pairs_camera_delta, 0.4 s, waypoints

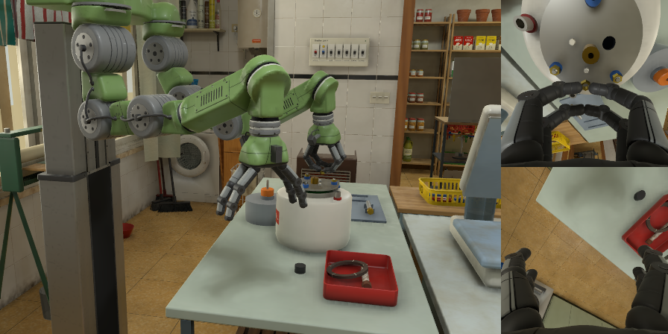R 25 83 909, -1 98 22, 87 -10 49, 126, tips 19 -85 140, 18 85 140, -18 85 140, -18 -85 140. L 225 11 1364, 10 93 36, -82 -13 56, 7, tips 18 13 131, 18 -11 131, -18 -6 130, -18 7 130. Base. Camera 503, 1 -98 -21

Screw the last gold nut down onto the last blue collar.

R: position x=+0 y=+0 z=-1 thumb thumb_x=+0 thumb_y=+0 thumb_z=+0 index index_x=+0 index_y=+0 index_z=+0 middle middle_x=+0 middle_y=+0 middle_z=+0 ring ring_x=+0 ring_y=+0 ring_z=+1 | L: position x=-52 y=+4 z=-51 rotation rx=+0.0 ry=-30.0 rz=-6.1 grip=-7 thumb thumb_x=+0 thumb_y=-4 thumb_z=-2 index index_x=+0 index_y=+6 index_z=-3 middle middle_x=+0 middle_y=+6 middle_z=-3 ring ring_x=+0 ring_y=-5 ring_z=-3 | base forward=+0 left=+0 turn_left=+0.0
